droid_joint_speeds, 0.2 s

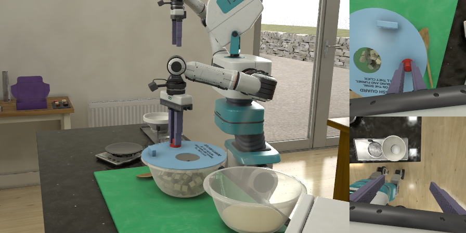R joints -7 143 51 89 149 -114 41, 300 -250 435, 0 0 -100, 0 -100 0, 128. L joints 119 76 -105 85 -84 104 34, 427 510 160, 0 -1 -100, 42 -91 1, 18. Torso joints 388. Base. Camera 653 1884 590, -16 -96 -24, -99 16 1

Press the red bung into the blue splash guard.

[0.00, 0.00, 0.00, 0.00, 0.00, 0.00, 0.00, 0.00, 0.00, 0.00, 0.00, 0.02, -0.02, 0.00, 0.01, 0.73, 0.000, 0.000, 0.000, 0.00]
